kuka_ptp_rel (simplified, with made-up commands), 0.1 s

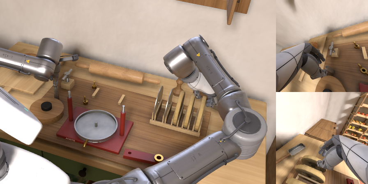R joints 84 62 -66 83 -125 105 -53, 726 -356 181, 37 1 -93, 2 -100 0, 23, tips 15 31 134, 25 70 135, 7 70 136, -11 71 131. L joints 86 61 -84 118 60 -93 116, 664 234 117, 0 0 -100, -77 -64 0, 29, tips 15 -28 134, 25 -73 135, 6 -73 135, -11 -74 131. Torso joints 654. Base. Camera -257 -379 929, 75 21 -62, 33 -94 7

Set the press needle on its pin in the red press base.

R: GRIP(22.6)
L: PTP_REL {A1 -0.39, A2 -0.06, A3 -0.14, A4 0.04, A5 -0.43, A6 0.16, A7 0.18}
L: GRIP(29.5)
